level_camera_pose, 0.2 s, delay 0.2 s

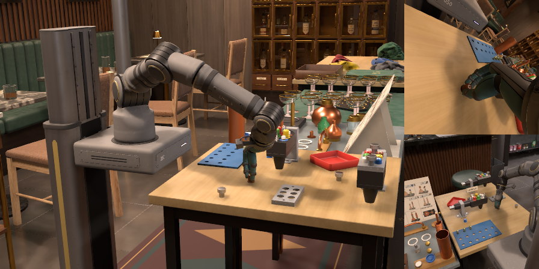R 123 470 1327, 0 100 0, -22 0 98, 11, tips 13 29 105, 20 52 106, 5 53 106. Base. Camera 488, -1 25 97, 100 3 0
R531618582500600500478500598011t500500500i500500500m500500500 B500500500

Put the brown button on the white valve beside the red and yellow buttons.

R534600585500600500505500600000t501506498i499497499m500498499
